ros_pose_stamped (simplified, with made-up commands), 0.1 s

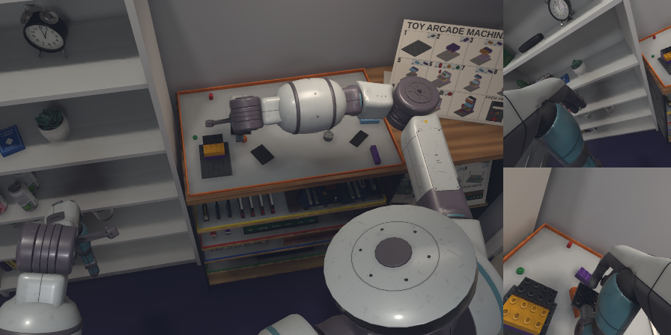R 821 -42 79, 5 -3 -100, 90 -44 5, 19, tips 24 31 133, 26 86 135, 9 56 79. L 561 473 274, 0 0 -100, -100 0 0, 119, tips 21 14 152, 30 -130 154, 6 -130 154. Camera 28 340 1183, 49 -26 -83, -47 -88 0
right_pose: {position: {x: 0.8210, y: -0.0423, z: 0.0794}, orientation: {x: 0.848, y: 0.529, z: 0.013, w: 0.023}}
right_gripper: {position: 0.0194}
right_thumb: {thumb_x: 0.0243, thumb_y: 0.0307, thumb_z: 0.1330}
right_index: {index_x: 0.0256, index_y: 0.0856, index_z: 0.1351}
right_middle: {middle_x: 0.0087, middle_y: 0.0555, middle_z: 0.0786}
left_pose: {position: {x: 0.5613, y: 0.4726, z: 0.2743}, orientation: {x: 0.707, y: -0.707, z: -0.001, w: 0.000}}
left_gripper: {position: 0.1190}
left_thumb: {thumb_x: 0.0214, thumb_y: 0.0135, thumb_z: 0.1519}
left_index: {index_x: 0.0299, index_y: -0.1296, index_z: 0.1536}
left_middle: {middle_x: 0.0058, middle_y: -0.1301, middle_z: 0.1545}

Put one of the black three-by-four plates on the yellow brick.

right_pose: {position: {x: 0.8104, y: 0.0098, z: 0.0854}, orientation: {x: 0.834, y: 0.551, z: 0.014, w: 0.023}}
right_gripper: {position: 0.0044}
right_thumb: {thumb_x: 0.0243, thumb_y: 0.0344, thumb_z: 0.1317}
right_index: {index_x: 0.0263, index_y: 0.0808, index_z: 0.1336}
right_middle: {middle_x: 0.0088, middle_y: 0.0556, middle_z: 0.0786}
left_pose: {position: {x: 0.5613, y: 0.4724, z: 0.2744}, orientation: {x: 0.707, y: -0.707, z: 0.000, w: 0.000}}
